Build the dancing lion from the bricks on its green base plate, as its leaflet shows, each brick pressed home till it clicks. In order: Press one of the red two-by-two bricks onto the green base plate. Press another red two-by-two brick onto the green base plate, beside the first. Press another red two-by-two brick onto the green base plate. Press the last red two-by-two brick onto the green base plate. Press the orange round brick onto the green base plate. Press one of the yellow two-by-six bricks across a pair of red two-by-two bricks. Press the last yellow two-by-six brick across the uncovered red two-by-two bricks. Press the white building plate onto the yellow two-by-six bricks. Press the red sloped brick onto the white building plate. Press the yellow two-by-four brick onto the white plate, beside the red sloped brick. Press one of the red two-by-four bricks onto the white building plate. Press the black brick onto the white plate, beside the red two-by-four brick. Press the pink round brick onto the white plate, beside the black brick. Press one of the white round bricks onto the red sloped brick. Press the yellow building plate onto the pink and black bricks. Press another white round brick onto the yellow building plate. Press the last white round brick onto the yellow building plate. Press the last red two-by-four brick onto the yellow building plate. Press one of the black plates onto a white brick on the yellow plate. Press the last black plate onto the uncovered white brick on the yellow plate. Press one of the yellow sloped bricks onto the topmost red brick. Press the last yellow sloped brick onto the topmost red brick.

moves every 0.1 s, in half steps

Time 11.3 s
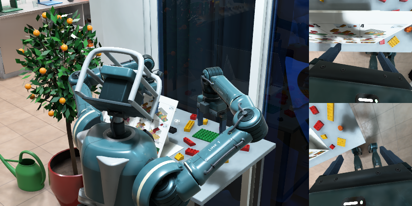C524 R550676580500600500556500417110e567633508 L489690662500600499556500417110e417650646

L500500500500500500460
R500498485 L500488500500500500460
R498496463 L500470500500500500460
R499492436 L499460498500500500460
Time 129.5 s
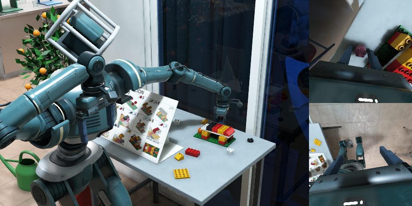C524 R455640512500600500445500416110e401611467 L582745712500600500465500406048e519656688

hold
hold
L500498500500500500460
L500500500500500500460
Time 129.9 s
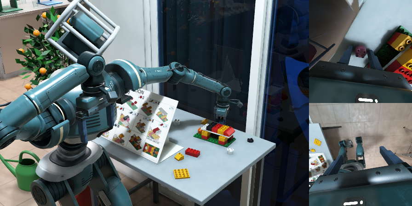C524 R455640512500600500445500416110e401611467 L582745712500600500465500406045e520656688

L500500500500500500460
L500500500500500500464
hold
hold
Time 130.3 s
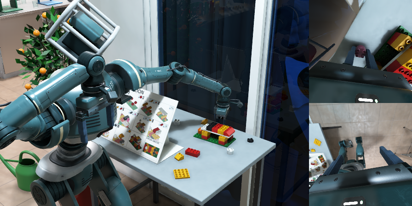C524 R455640512500600500445500416110e401611467 L582745712500600500465500406030e519656688

L500496500
L500480500
L498458500
L492436496500508500500
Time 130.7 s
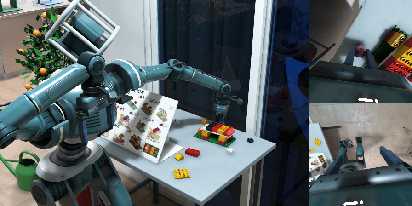C524 R455640512500600500445500416110e401611467 L582739712500600501465501406030e518653690

L482422489500516500500
L463422477498520500500
L445432466498522500500
L432450459498522500500e424450545
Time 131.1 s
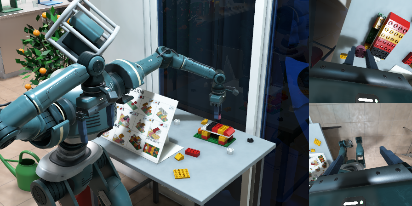C524 R455640512500600500445500416110e401611467 L573724706501600501451501413030e506640699

L428466455500520502500
L434488459498518502500
L445504466498514502500
L467520479500510502500
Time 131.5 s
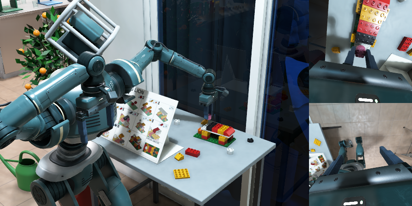C524 R455640512500600500445500416110e401611467 L561721698500600500441500419030e494634705

L486526491500506502500
L498520498
hold
hold
hold
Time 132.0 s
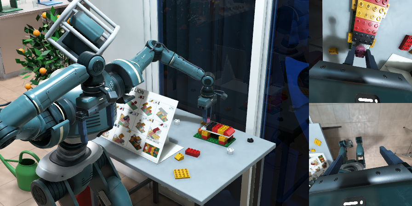C524 R455640512500600500445500416110e401611467 L560725698500600500440500420030e495634705

L500502498
L498508498
L498514500
L500520500
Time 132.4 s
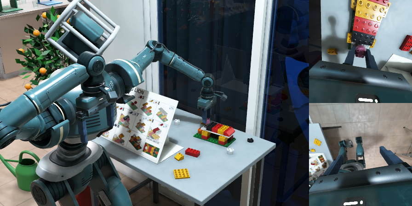C524 R455640512500600500445500416110e401611467 L560727698500600500440500420030e495634705

L502518500
L502514498
L500510500
L500510500
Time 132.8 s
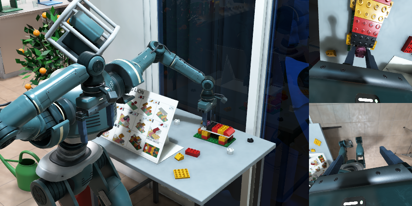C524 R455640512500600500445500416110e401611467 L560730698500600500440500420030e497635704

L502510500
L502512498
L500516500
L500522500
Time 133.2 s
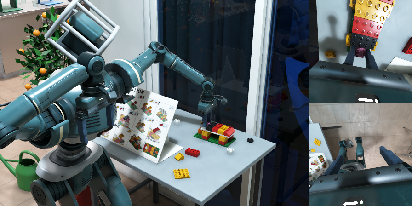C524 R455640512500600500445500416110e401611467 L560731697500600500440500420030e498636704

L500528500
L500528500500500500500
L500530500
L500528500
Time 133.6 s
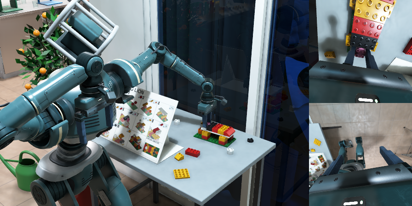C524 R454640512500600500445500416110e401611467 L560732697500600500440500420030e498636703

L500518500
L500506500
L500504500
hold
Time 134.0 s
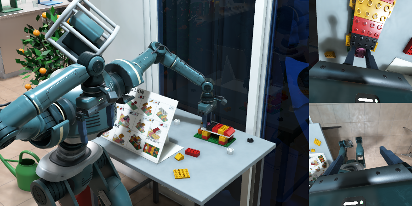C524 R455640512500600500445500416110e401611467 L560732697500600500440500420030e498636704

hold
hold
L500502500500500500517
L500500500
L500498500
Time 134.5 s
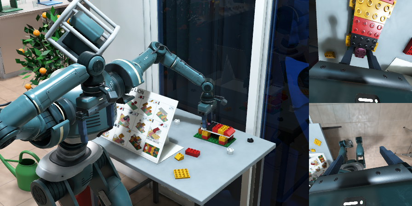C524 R455640512500600500445500416110e401611467 L560732697500600500440500420042e498636704

L498496500
L500496500
L500494500
L500478500
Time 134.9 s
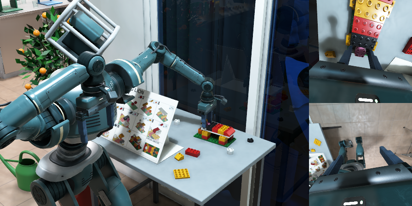C524 R455640512500600500445500416110e401611467 L560731697500600500440500420047e497635704

L504462494
L519458465
L533464433
L544478410500502502500
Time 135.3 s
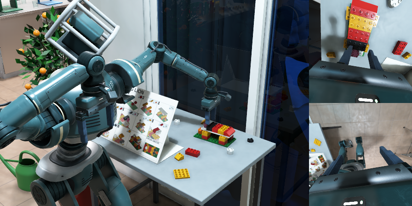C524 R455640512500600500445500416110e401611467 L565723688500600500440500420047e498635704

L550490404
L552498402500502500500
L550502402
L550510402500502500500
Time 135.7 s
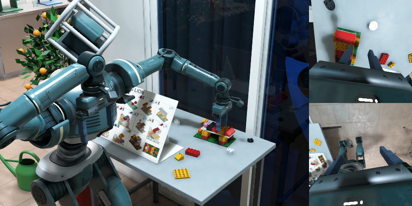C524 R455640512500600500445500416110e401611467 L575723668500600500439500421047e509642698

L546522408500502500500
L537540428
L526552451500502498500
L515550473
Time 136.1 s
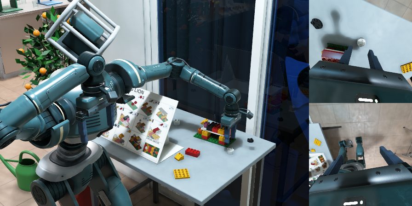C524 R455640512500600500445500416110e401611467 L582731654500600500438500422047e520650689

L508540488
L502522496
L500508500
hold
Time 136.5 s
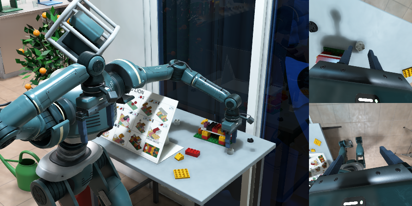C524 R455640512500600500445500416110e401611467 L583735653500600500438500422047e521653686

hold
L502530500500502500500
L502554502500504500500e513514483
L502554502
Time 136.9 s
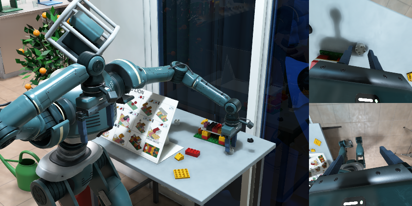C524 R455640512500600500445500416110e401611467 L583742654500600500436500423047e522654685

L502532500
L500518500
L500506500
hold
hold
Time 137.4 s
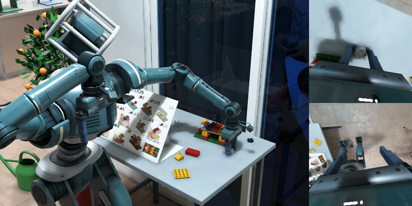C524 R455640512500600500445500416110e401611467 L583745653500600500436500423047e523656683

L500500500500500500460
L500500500500500500460
L500500500500500500460
L500500500500500500466
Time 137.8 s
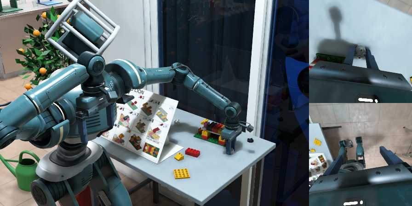C524 R455640512500600500445500416110e401611467 L583745653500600500436500423032e523656683

hold
hold
L500496500
L500478500
L500456502500504500500
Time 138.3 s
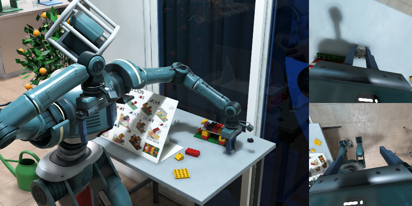C524 R455640512500600500445500416110e401611467 L583744653500600500436500423031e523655684

L498432510500520500500
L499418522500540502500
L498420544500552502500
L499430564500554502500
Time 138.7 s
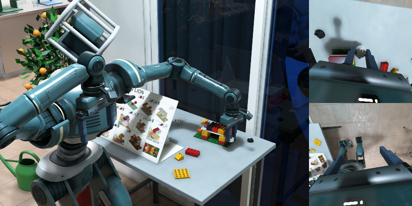C524 R455640512500600500445500416110e401611467 L583728658500600500419500441031e519649689

L497446582500554500500
L498460586500552500500
L497480580500546500500
L499496566500538500500
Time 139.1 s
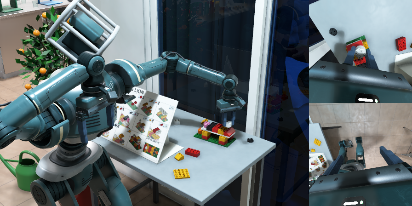C524 R455640512500600500445500416110e401611467 L583719675500600500404500473031e513645695

L500514540500526500500
L501524518502514500500
L500520504502506500500
hold
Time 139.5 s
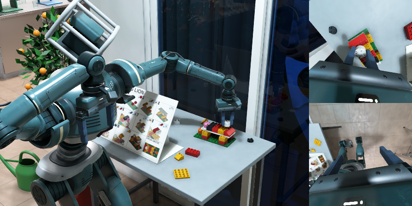C524 R455640512500600500445500416110e401611467 L583723681500600500401500486031e513645695

hold
hold
L500506498498502500500
L500512498
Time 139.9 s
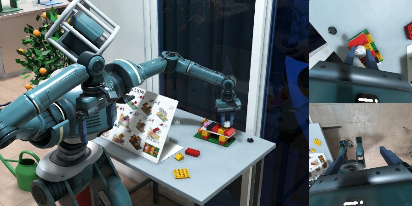C524 R455640512500600500445500416110e401611467 L582724681500600500401500487031e513645695

L500514498
L500512500
L500510500
L500512500
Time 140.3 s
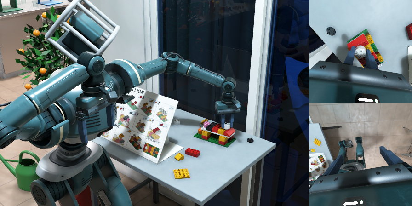C524 R455640512500600500445500416110e401611467 L582726680500600500401500487031e513645694

L502518500
L502522500
L500528500
L500530500
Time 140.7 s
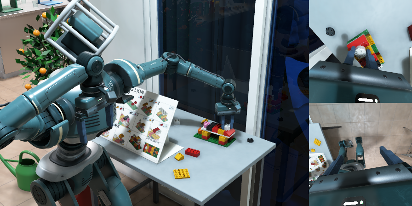C524 R454640512500600500445500416110e401610467 L582728680500600500401500487031e514646694

L500532500
L500530500
L500518500
L500504500
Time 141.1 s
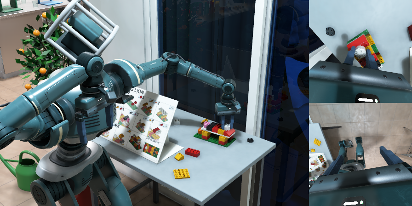C524 R454640512500600500445500416110e401611467 L583728680500600500401500487031e514646694

L500502500
hold
hold
hold
L500500500500502500530
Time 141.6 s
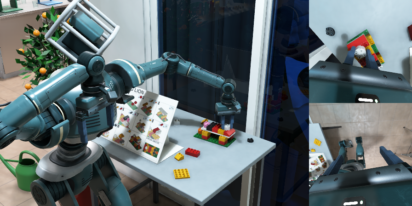C524 R455640512500600500445500416110e401611467 L583728680500600500401500487031e514646694

hold
L500498500500500500500
hold
L500496500
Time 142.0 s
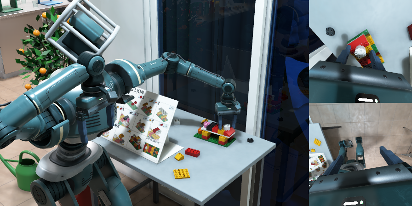C524 R455640512500600500445500416110e401611467 L582727680500600500401500487058e514646694

L500494500
L500478500
L498462494
L487454469
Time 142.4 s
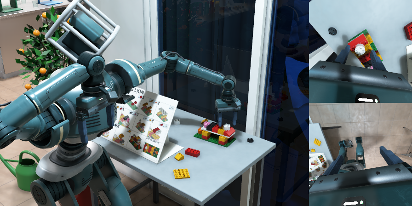C524 R455640512500600500445500416110e401611467 L582722679500600500401500487061e513645695

L473458437
L465470415
L462482407
L460490404
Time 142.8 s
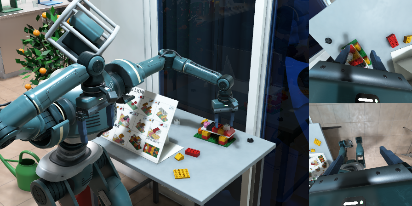C524 R455640512500600500445500416110e401611467 L575716662500600500401500487061e510643697

L460494402
L460494402
L460494404
L460494402
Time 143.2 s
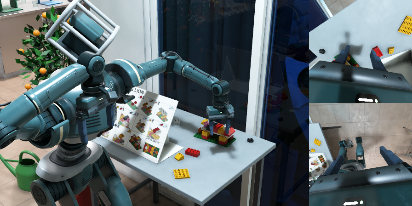C524 R455640512500600500445500416110e401611467 L566715641500600500401500487061e513645694

L460494402
L460494402e537516468
L460492402e540514460
L460492402
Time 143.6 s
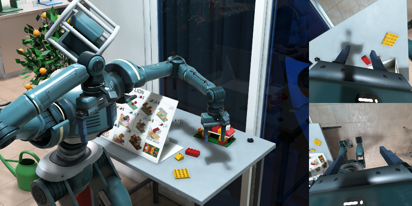C524 R455640512500600500445500416110e401611467 L559713623500600500401500487061e521648688

L458494404500500500500
L460494404
L462494405
L465494415
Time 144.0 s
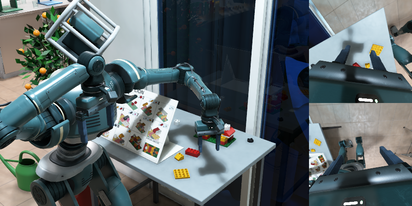C524 R455640512500600500445500416110e401611467 L549712601500600500401500487061e530653676

L471496431
L478496447
L484498461
L491498478
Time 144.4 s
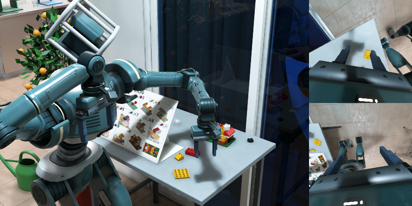C524 R455640512500600500445500416110e401611467 L545711591500600500401500487061e535656666

hold
hold
hold
B498500504
B495499516
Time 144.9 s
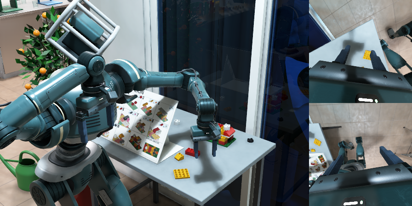C524 R455640512500600500446500416110e401611467 L545711591500600499401500487061e535656666

B491498534
B487496550
B484495562
B482495567
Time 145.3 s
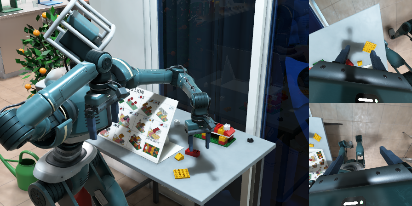C524 R460640518500600500457500410110e413611466 L539711608500600499403500474061e519656681

B482495568
B483495563
B486496553
B490498538
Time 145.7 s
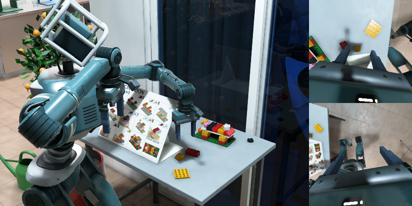C524 R466640528500600500474500403110e429611469 L527711631500600499410500457061e494656699

B495499520
hold
hold
hold
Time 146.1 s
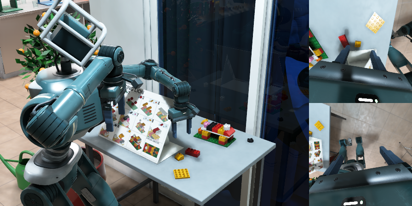C524 R467640530500600500477500403110e432611469 L524711635500600499411500454061e489656702

hold
L500496500
L500474500
L498448499
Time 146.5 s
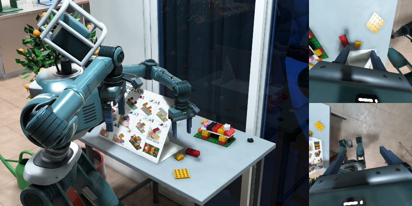C524 R467640530500600500477500403110e432611469 L524709635500600499411500454061e490656702

L498418499
L498398499
L501388498
L499386497e517456487
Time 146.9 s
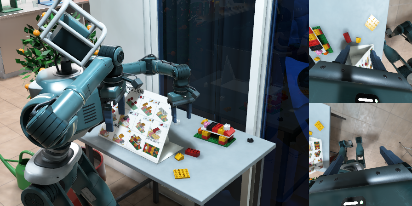C524 R467640530500600500477500403110e432611469 L524692635501600499411500454061e492650701

Re500500500 L499388491500494500500e518440485
L497392482500486500500e517424480
L496410461499466502500e521418469
L495432437499446502500e525420454
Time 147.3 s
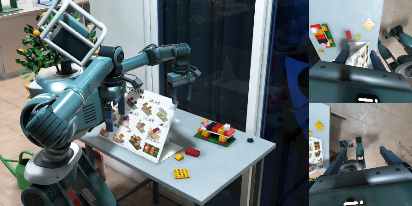C524 R467640530500600500477500403110e432611469 L524669632501600499415500448061e495635697

L494476420500434500500e530444445
L493518416500432500500e533476443
L495558436500434500500e529508457
L499584458498434499500
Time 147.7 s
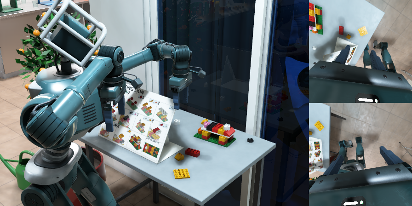C524 R467640530500600500477500403110e432611469 L523669615500600500452500412061e502629685

L500598479498434499500
L499602491498434499500
L501604498498440499500
L500606500500448500500
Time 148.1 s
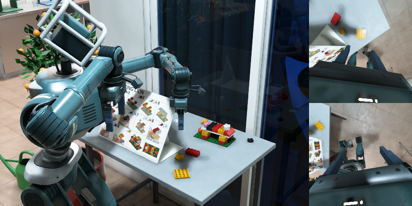C524 R467640530500600500477500403110e432611469 L522690612500600500497500400061e503637685

L502610501500468500500
L503612499
L502614501
L500612500
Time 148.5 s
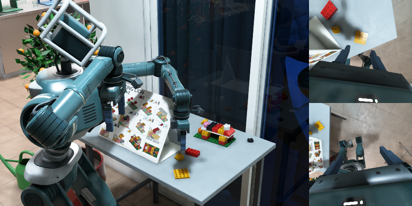C524 R467640530500600500477500403110e432611469 L522713612499600500511500401061e504648684

L500600500
L500586500
L502566501
L500548500
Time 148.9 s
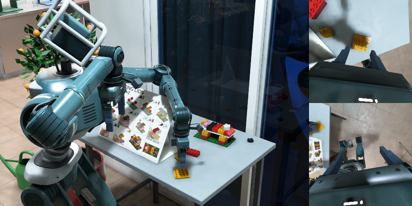C524 R467640530500600500477500403110e432611469 L522732612499600500511500401061e504657682

L500524500
L500508500
hold
hold
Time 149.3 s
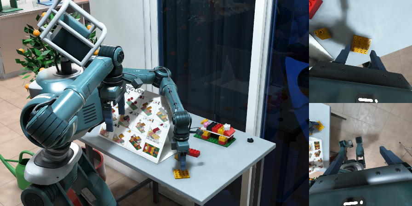C524 R467640530500600500477500403110e432611469 L522735612500600500511500401061e503659681

Le505484497
Le511466491
Le513462487
Le511462487
